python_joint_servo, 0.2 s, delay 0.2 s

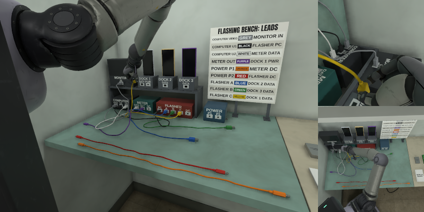R joints 141 50 12 105 31 8 -143, 577 -278 197, 53 -37 -76, 58 82 0, 2, tips 12 29 104, 15 50 106, 5 38 53, -9 37 47. Torso joints 810. Base. Camera -330 -268 362, 94 -13 -33, -16 -99 -5
arm.servo_j([2.464, 0.876, 0.201, 1.836, 0.540, 0.139, -2.501])
arm.gripper.move(0.002)
arm.move_thumb(0.012, 0.029, 0.104)
arm.move_index(0.015, 0.050, 0.106)
arm.move_middle(0.005, 0.038, 0.053)
arm.move_ring(-0.009, 0.037, 0.047)
torso.move(0.810)
base.move(0.000, 0.000, 0.000)

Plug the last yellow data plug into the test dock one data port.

arm.servo_j([2.402, 0.887, 0.238, 1.778, 0.517, 0.100, -2.505])
arm.gripper.move(0.000)
arm.move_thumb(0.016, 0.038, 0.101)
arm.move_index(0.014, 0.041, 0.103)
